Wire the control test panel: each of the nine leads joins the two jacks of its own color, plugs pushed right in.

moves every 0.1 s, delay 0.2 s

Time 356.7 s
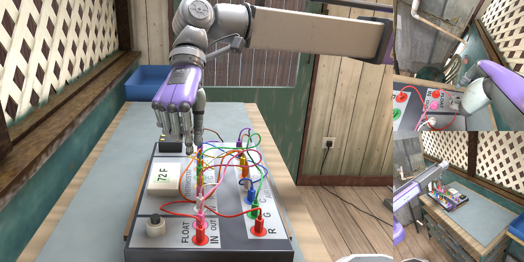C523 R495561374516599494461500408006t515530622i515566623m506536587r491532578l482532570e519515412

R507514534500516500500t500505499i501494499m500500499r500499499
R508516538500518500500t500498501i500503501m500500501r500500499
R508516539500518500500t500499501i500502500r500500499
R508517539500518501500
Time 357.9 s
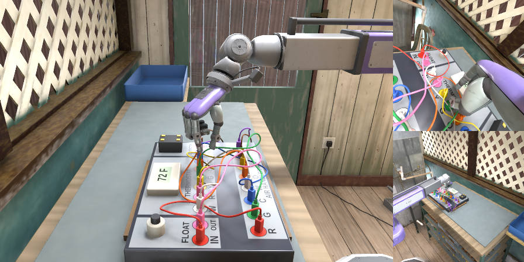C523 R502581412509598485415500448005t515531622i516564622m506536587r491531578l482532570e544533441

R500518502
R499515504
R497512505
R496510505
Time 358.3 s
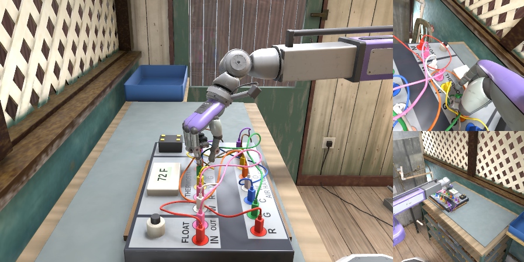C523 R502590413509599486414500448005t515531622i516564622m506536587r491531578l482532570e544540441

R497509506
R498508506
R499506504t500503500i499506501m500501500
R500504502t500506500
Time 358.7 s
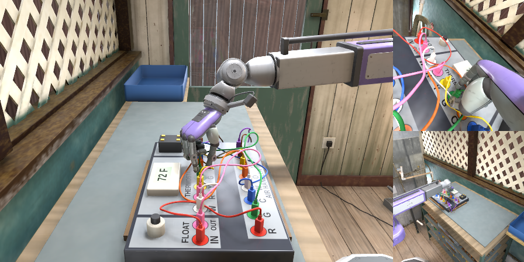C523 R500595414509599486414500448005t515531622i516565622m506536586r491531578l482532570e542544443

R501502501
R501501501t500505500r500500501
Rt500505500
hold
